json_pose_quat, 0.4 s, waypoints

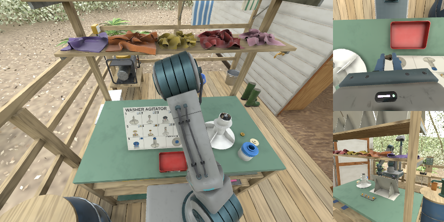R 408 -1 157, -20 -5 -98, -8 100 -4, 21. Base. Camera 4 145 825, 70 -4 -71, -6 -100 0
{"arm": {"position": [0.408, -0.001, 0.157], "rotation": [0.100, 0.039, -0.994, 0.022], "gripper": 0.021}, "base": [0.000, 0.000, 0.000]}

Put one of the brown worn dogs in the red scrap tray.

{"arm": {"position": [0.368, 0.114, 0.085], "rotation": [0.149, 0.126, -0.981, 0.022], "gripper": 0.000}}
